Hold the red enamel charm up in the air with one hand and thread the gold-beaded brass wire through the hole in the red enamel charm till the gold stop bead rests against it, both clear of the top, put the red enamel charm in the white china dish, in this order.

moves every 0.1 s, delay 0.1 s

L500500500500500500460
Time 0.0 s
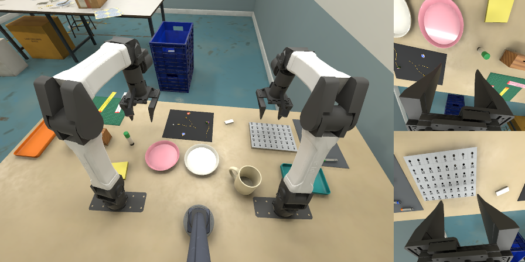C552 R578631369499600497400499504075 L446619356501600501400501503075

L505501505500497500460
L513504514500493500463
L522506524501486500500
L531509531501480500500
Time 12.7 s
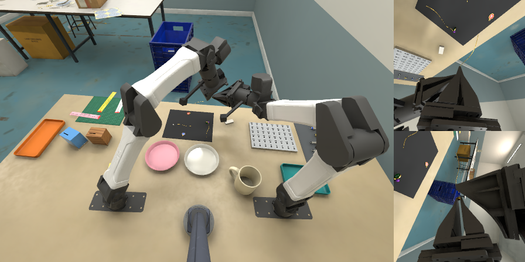C552 R516616390432528568464407502006 L515615384536585539447484584000

hold
hold
hold
L498489499501500498500
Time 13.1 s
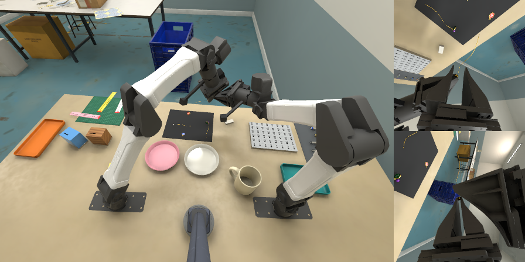C552 R516616390432528568464407502006 L515615384536585539447484583024

L491482499500498497500
R504498503501500502500 L487480501498492496500
R509503505499498505500 L485484507495483493500
R517505510499497510500 L485491512492476490500
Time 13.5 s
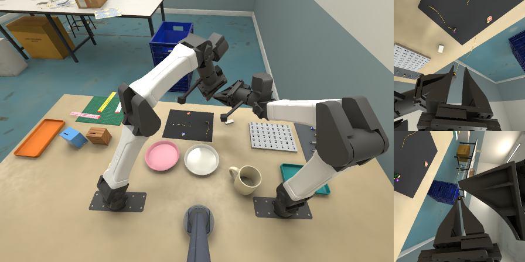C552 R518616391430525567468405501006 L510609385536584541434491575024

R525503517499495514500 L485500515488470488500
R531501519500494516500 L485506516486468488500
R532500520500494517500 L487508516485467487500
R529499517501494516500 L487510513484467488500
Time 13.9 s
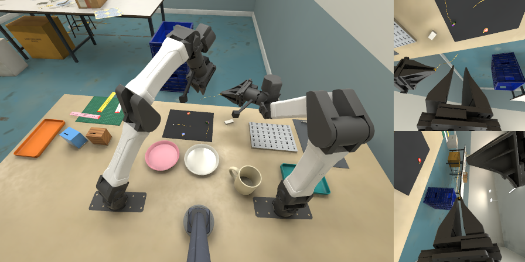C552 R530617398421509561489401501006 L505608392534583544410516540024

R524498513502495513500 L487512510484466489500
R517499508502496508500 L487515507483466491500
R509500504501498504500 L487519505482467492500
L487522506481467493500
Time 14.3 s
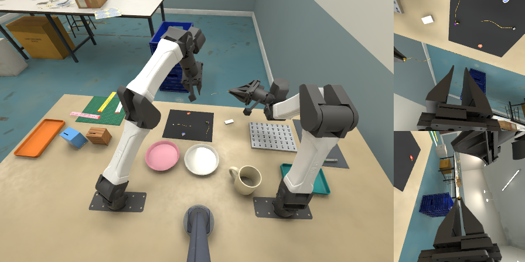C552 R535616400419501558499400500006 L501611395528587541405532497024

L488521507482466493500
L485523504481465494500
L481527497477465496500
L481523497479465497500
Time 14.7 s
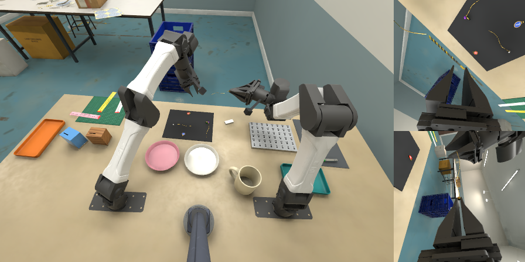C552 R535616401419500558499400499006 L498617401522590536423539450024

L480523496479464498500
L478536493476464500500
L478545492475465502500
L480555490475465505500
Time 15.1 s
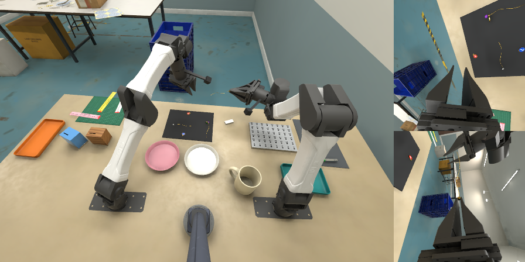C552 R535616401419500558499400499006 L495625407516594530459533415024

L482567486474466507500
L481569481475469507500
L482558481479475507500
L487534490488484505500
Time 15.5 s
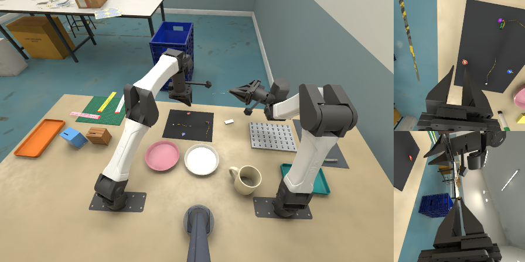C552 R535616401419500558499400499006 L490647404503600507497507400024

L493514497
hold
hold
L496508497
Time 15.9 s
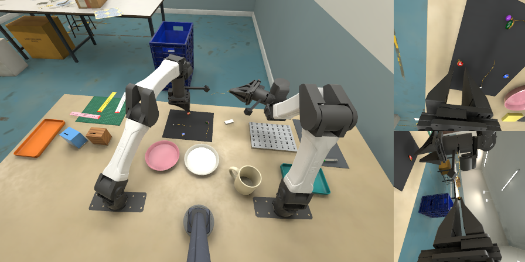C552 R535616401419500558499400499006 L489649403502600504503504400024

L497508498499499500500
L498509500501499498500
L498508500503499497500
L499502501
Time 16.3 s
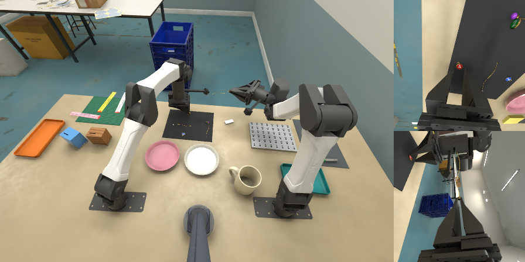C552 R535616401419500558499400499006 L488656402502600503503503400024

L499500503
L500504504503499498500
L499508501501499499500
L498510500
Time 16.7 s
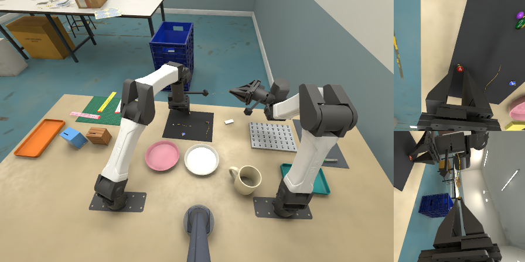C552 R535616401419500558499400499006 L489656403505600506503506400024

hold
hold
L498510499499499501497
hold
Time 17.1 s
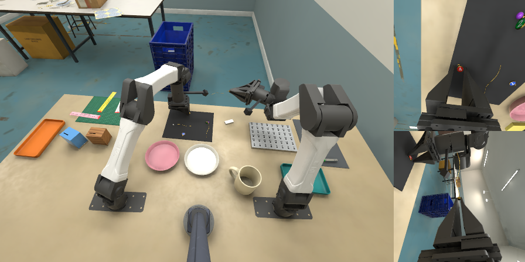C552 R535616401419500558499400499006 L489656403505600507503506400021

L497511499498499501497
hold
L498510499499499501497
hold
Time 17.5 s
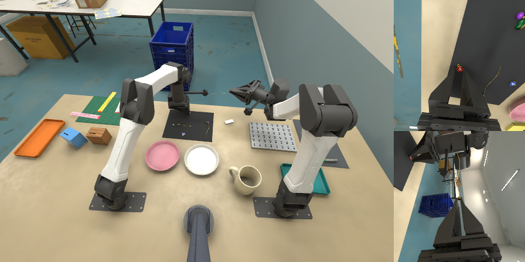C552 R535616401419500558499400499006 L489656403505600507504507400015

L497511499498499501497
hold
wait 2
R498501502 L500495501501500499500
R496501502502499501500 L503479501503502497500
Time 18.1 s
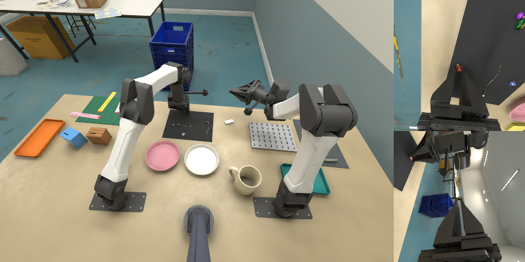C552 R535616401419501558499400499006 L489655403505600507504507400014

R498501503503500501500 L503466498509506494500
R498500503504500502500 L503458496516509490500
R498500503504500502500 L508455495522513486500
R497501503504500502500 L513457499525515482500
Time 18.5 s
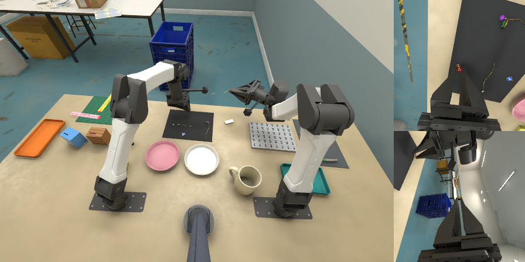C552 R535617401419496558501400495006 L491645401517596520494522403014

R498501503504500502500 L517465501526516481500
R498501503504500502500 L519473501525516481500
R498500502504500502500 L519477496524516483500
R498500502504500502500 L517476490525517484500
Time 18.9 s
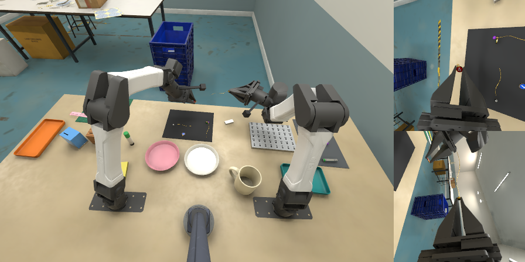C552 R534617401419491557503401490006 L499632401549574546483560422014

R499500502504500502500 L514470483527518484500
R499501503 L511465477529518485500
L508462472531518486500
R498500502501500500500 L506464469531517487500
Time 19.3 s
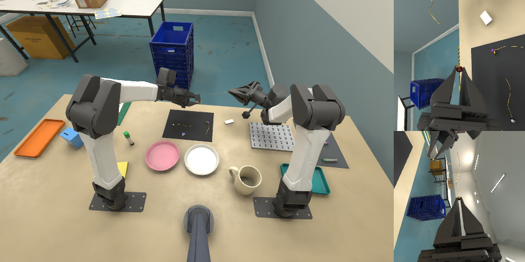C552 R534617402419489557504401488006 L503623394570548553481584449014

L506471469531517487500
R499500502 L507479474529517488500
L509482485524515490500
L510482496518511492500
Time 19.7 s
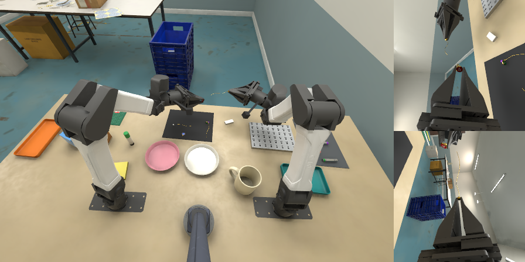C552 R534617402419489557504401487006 L506613384587515548489599488014

L507491501510506495500
L503498502504503498500
hold
L501500502
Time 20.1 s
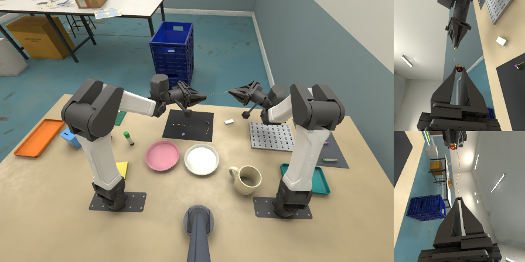C552 R534617402419489557504401487006 L508611384589508544493600497014

hold
R497498501 L500497502499500499500
R496497499501499500500 L500495501497500498500
R495497499 L500494501496500497500
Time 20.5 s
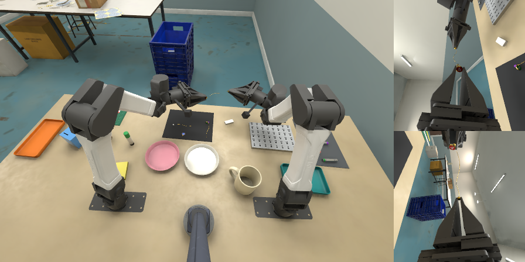C552 R533617401418489557504401487006 L508611384589508544494600494014

R495497499501499500500 L500494501496500497500
L500495501
hold
hold
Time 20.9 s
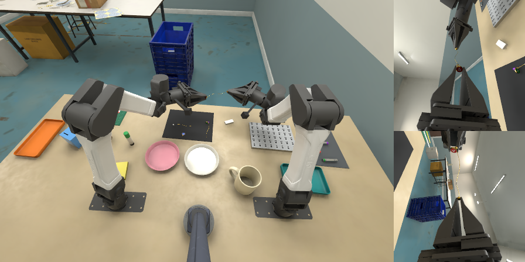C552 R533617401418489556505401487006 L508611384589508544496599491014

hold
L500496500
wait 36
L500497500
hold
hold
R499498500503500499500 L500498500504501501500
R499499500504500498500 L500499500507502503500
R498499500505500498500 L500500500509502503500
R498499501504500498500 L500500501508501503500
L500499502506500502500
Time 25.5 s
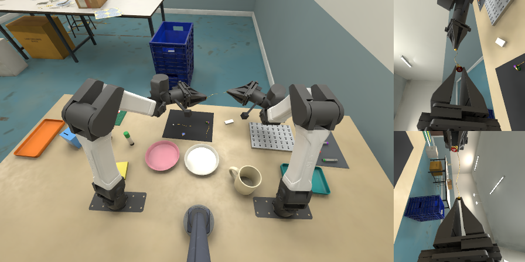C552 R533617401418489556502401483006 L508611384590508543492600500014

R498499501502500499500
L500498502
hold
hold
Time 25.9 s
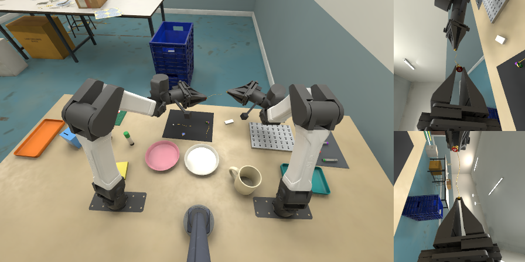C552 R532617401418489556502402482006 L508612384590508543491600501014

R499498500499500501500 L500496502498500498500
R499497500498500502500 L500495501494499496500
R499497500497499503500 L500494501492499495500
R499497500497499503500 L499494502492499496500
L500496501495500497500
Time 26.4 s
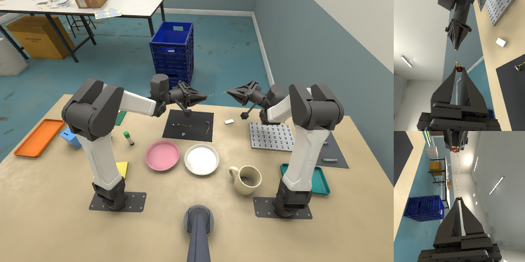C552 R533617401418489556504401486006 L508610384590507543495600493014

hold
R499499501500500500500
hold
hold
R496499499
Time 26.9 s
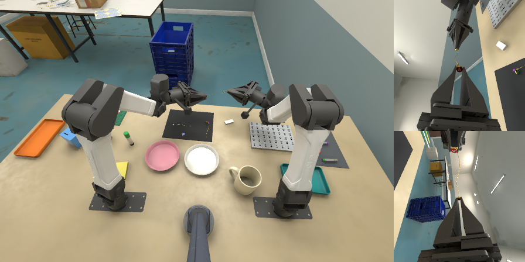C552 R532617401418489556505401487006 L508610384590508543497599490014

R493499498501499500500
R492499498501498500500
R493498498
R495498499
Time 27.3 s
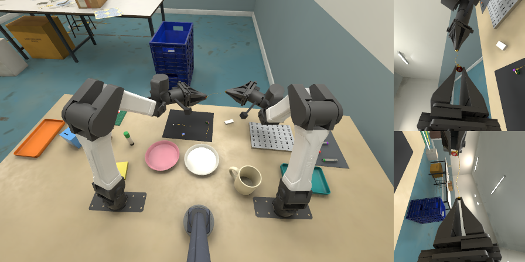C552 R530617400417489554505401487006 L508610384590508543497599490014

hold
hold
hold
R493499497501498500500 L500497501497500498500
R488499495501497500500 L500496501495500497500
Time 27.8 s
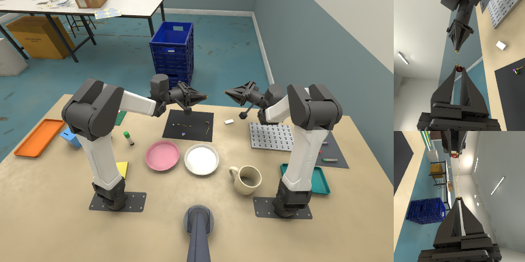C552 R529617400416489554505401487006 L508610384590508543497599488014

R484499494501496500500 L500496501497500498500
R484499493501496500500 L500498501501501500500
R484499493501496500500 L500500500504501501500
R484500493501496500500 L501500499507501503500
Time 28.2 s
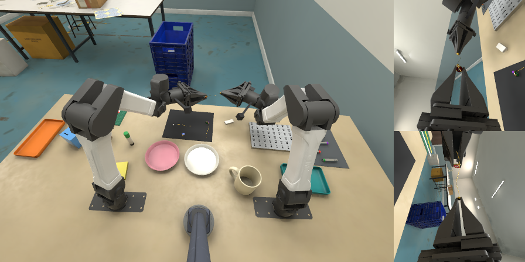C552 R523616397414488549506401488006 L508610384590507543498599487014

R484500492501496500500 L500501499510502504500
R485499492501496500500 L499502499510502504500
R490500495 L501500499508502503500
R495500498
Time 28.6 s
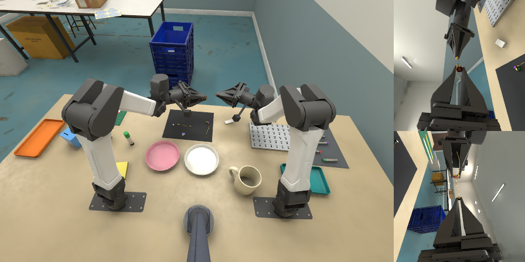C552 R518616395412488545507401488006 L508611383591507542492600499014

hold
hold
R496500498 L500499500503501501500
R493500497500498500500 L500500501506501502500
R491500496 L500500501506501502500
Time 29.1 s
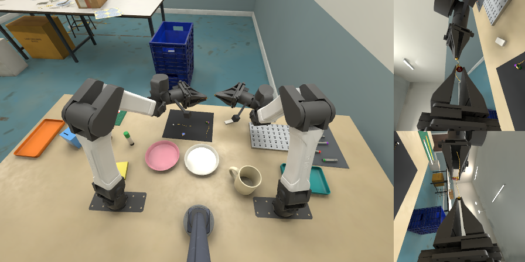C552 R517616394411488544507401488006 L508611383591507542491600503014

R491500496500498500500 L500500500505501502500
R491500496500498500500
R491500496500498500500 L500498501500500500500
R491500496500498499500 L500497501498500499500
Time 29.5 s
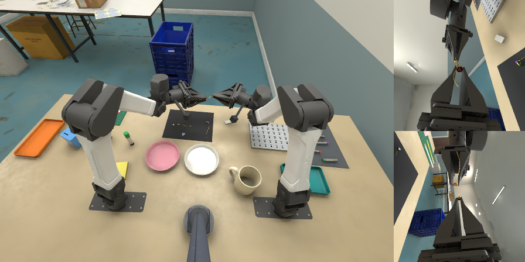C552 R515616393410488542507401488006 L508612383591507542489599506014

R491500496 L500497501497500498500
R494499498500499500500
hold
hold
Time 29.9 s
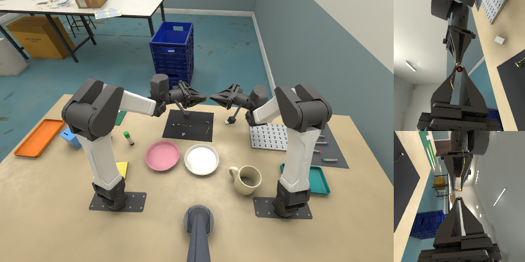C552 R512617391409489540507401489006 L508612383591507542490599503014

R497497499 L499499503503499501500
R496497498501499500500 L499500506505497502500
R495498497 L499500506505497502500
R495498497501499500500 L499499505
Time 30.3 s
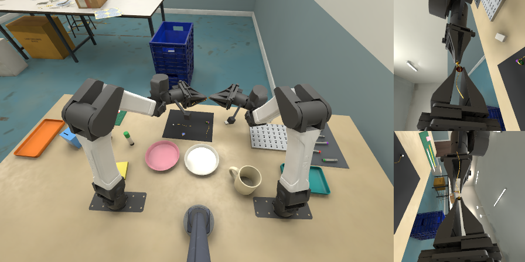C552 R511617391409489540507401489006 L508612384589508544488599507014

R495498497501499500500 L500498503502499500500
R496498497501499500500
R496497497501499500500 L499498502
R496497498501499500500 L500498500501500500500
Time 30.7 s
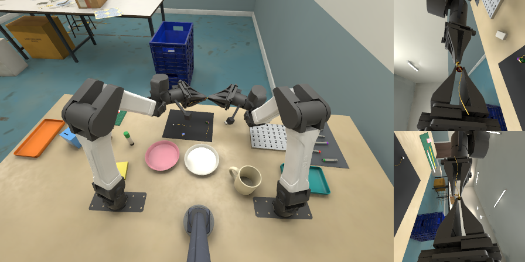C552 R510617390408489539507401489006 L508612385589507544488599508014

R496498498
R497497498501499500500 L499499501501500500500
hold
hold
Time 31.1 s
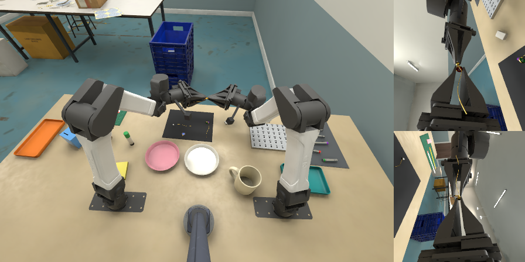C552 R510617390408489538507401489006 L508612384589507544488599508014

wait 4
R496497498
hold
R496497497
hold
hold
L500499500501500500505
hold
hold
hold
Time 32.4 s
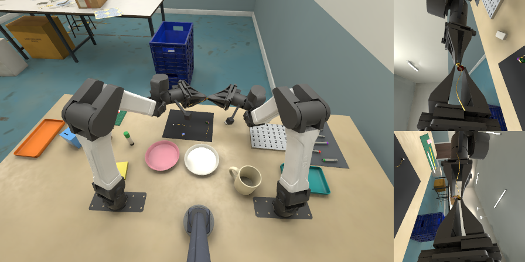C552 R509617390408489538507401489006 L508612384589507544488599508019

L500499500501500500506
hold
L499499501501500500507
hold
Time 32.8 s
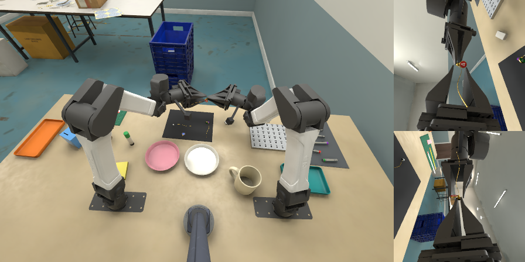C552 R509617390408489538507401489006 L508612384589508544488599508032

hold
hold
L500499500501500500508
hold
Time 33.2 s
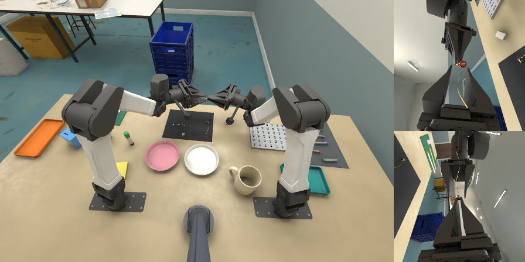C552 R509617390408489538507401489006 L508612384589507544488599508040

hold
hold
hold
hold
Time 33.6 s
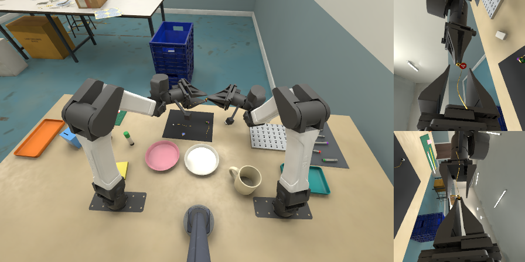C552 R509617390408489538507401489006 L508612384589507544488599508040

hold
hold
hold
hold
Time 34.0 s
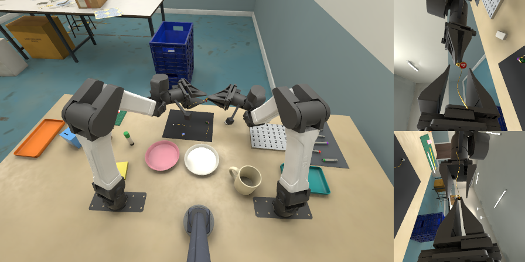C552 R509617390408489538507401489006 L508612384589507544488599508040

hold
hold
hold
hold
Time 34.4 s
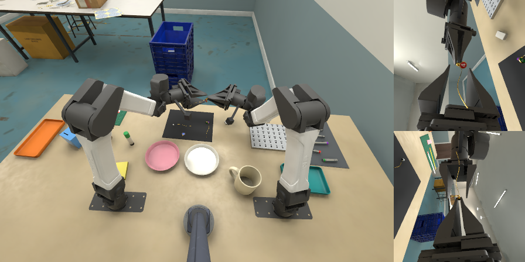C552 R509617390408489538507401489006 L508612384589507544488599508040

hold
hold
L497500504
L493499507500500501500
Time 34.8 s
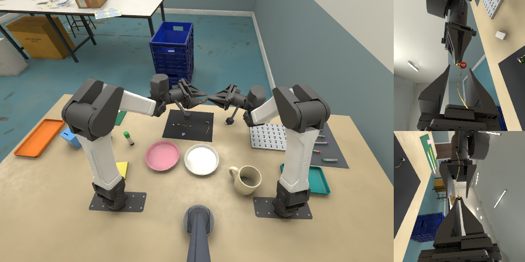C552 R509617390408489538507401489006 L508612385589508544488599508040

L490488510503500503500
L489476511506499506500
L493468507509499512500
L498466502512499517500
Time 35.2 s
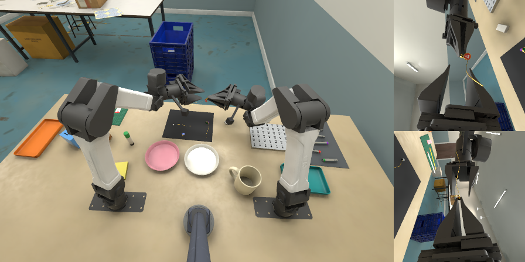C552 R509617390408489538507401489006 L505607388588514545479597512040

L503472501515499522500
L509483497516501526486
L511495492515505531500
L508503488513508534500
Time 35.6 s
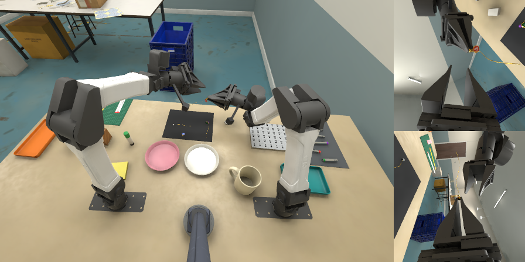C552 R509617390408489538507401489006 L507603387580536548447580529026

L503501485514511534500
L499501484514514535500
L497504487512516535500
L497507492511517534500
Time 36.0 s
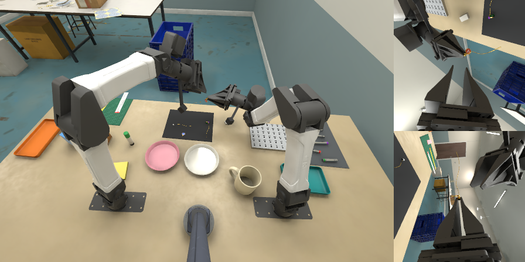C552 R509617390408489538507401489006 L507602381565561545426541553026

L498509496510518533500
L498509497508520532500
L497508497507522531500
L496508496507523530500
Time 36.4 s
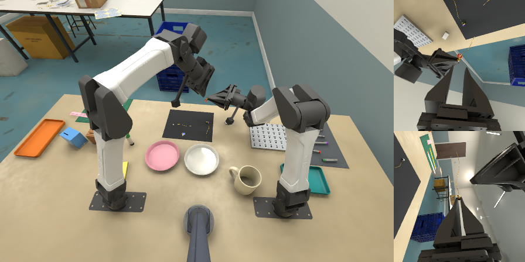C552 R509617390408489538507401489006 L506605380546580539434502575026

L495508494505520526500
L495507494503515520500
L496507496500509512500
hold
